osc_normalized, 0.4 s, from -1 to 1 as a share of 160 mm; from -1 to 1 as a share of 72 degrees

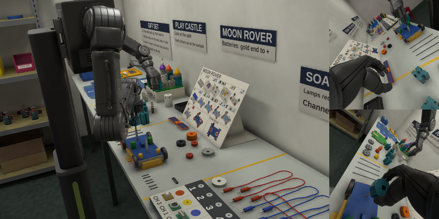R 190 67 950, 0 0 -100, 38 92 0, 43, tips 13 11 105, 20 67 105, 6 67 105, -9 35 47, -18 34 43. L 388 358 981, -1 0 -100, -18 98 0, 26, tips 12 -20 104, 20 -58 105, 5 -58 105, -8 -34 55, -18 -33 50. Base. Camera -120 -1171 1451, 32 88 -35, 92 -38 -9

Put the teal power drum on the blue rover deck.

[0.006, 0.003, -0.226, -0.001, 0.000, 0.005, 0.29, 0.000, 0.000, 0.000, 0.000, 0.000, 0.000, 0.000, 0.000, 0.000, 0.000, 0.000, 0.000, 0.000, 0.000, 0.000, 0.000, 0.000, 0.000, 0.000, 0.000, 0.000, 0.36, 0.000, 0.000, 0.000, 0.000, 0.000, 0.000, 0.000, 0.000, 0.000, 0.000, 0.000, 0.000, 0.000, 0.000, 0.000, 0.000, 0.000, 0.000]
